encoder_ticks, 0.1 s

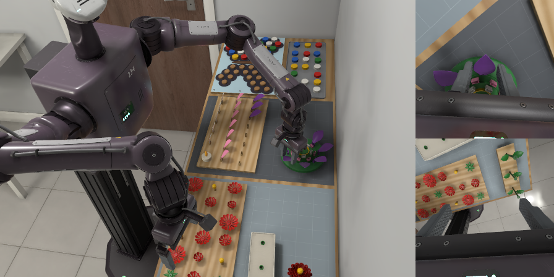R joints -23 135 28 112 -71 36 138, 441 -309 378, 0 0 -100, 0 -100 0, 110. L joints 78 39 -104 70 -67 0 4, 535 266 59, -3 -3 -100, -88 47 2, 39. Torso joints 797. Base. Camera 756 -654 1191, -35 59 -73, 91 40 -11
1792,3580,2370,3320,1244,2462,3621,110,2931,2488,864,2843,1286,2053,2093,39,797,0,0,2048

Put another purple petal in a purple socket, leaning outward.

1792,3580,2370,3320,1244,2462,3621,110,2939,2495,868,2855,1276,2052,2097,45,797,0,0,2048
